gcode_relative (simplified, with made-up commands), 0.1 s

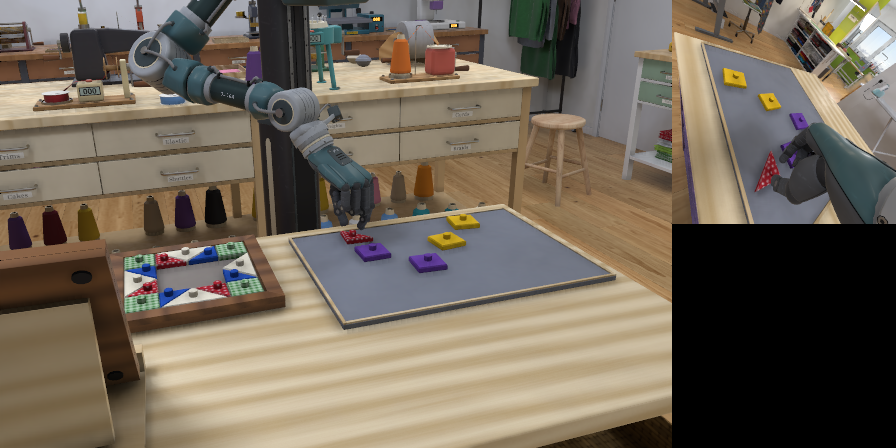R 351 -296 48, 1 1 -100, 99 13 1, 10, tips 15 29 124, 15 64 126, 7 44 74, -10 40 66, -21 39 59. Base. Camera 1032 -1111 458, -62 70 -36, 76 66 -2

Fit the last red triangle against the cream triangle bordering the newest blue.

G91 G1 X0.0 Y0.0 Z-2.0 A0.0 B0.0 C0.0 S9.7
